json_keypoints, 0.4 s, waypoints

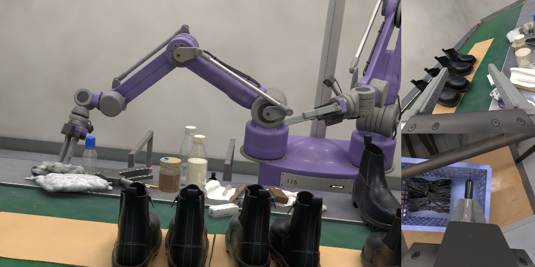R -20 -858 696, 40 -19 -90, -42 -91 1, 15. L 349 -112 1003, 60 -78 -17, -76 -50 -42, 80. Camera 1935 -226 1310, -97 -8 -23, -10 99 8
{"right": {"points": [-67.4, -835.4, 803.9, -12.8, -842.5, 695.9, -27.3, -874.2, 696.3]}, "left": {"points": [277.3, -18.4, 1023.0, 311.3, -136.9, 982.1, 387.5, -87.3, 1023.7]}}

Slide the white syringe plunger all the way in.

{"right": {"points": [-62.7, -835.2, 743.8, -10.7, -848.8, 636.1, -19.1, -867.0, 636.2]}, "left": {"points": [277.3, -18.9, 1022.7, 311.9, -137.4, 981.9, 387.8, -87.5, 1023.6]}}
